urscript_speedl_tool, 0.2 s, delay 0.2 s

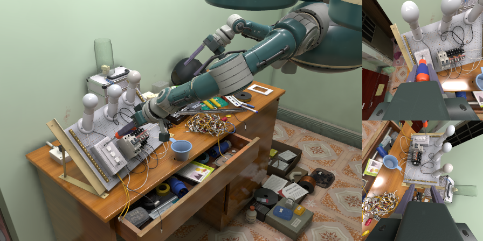R 42 478 1196, -70 69 -15, -69 -63 35, 42. L -175 570 894, -64 67 38, 62 15 77, 25. Camera 909, 0 51 86, 100 0 0

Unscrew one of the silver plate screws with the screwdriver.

speedl(in_tool([0.000, 0.000, 0.000, 0.00, 0.00, 0.00]), a=5) # right
rq_move(120) # right
speedl(in_tool([-0.002, -0.002, 0.000, -0.02, 0.03, -2.24]), a=5) # left
rq_move(255) # left
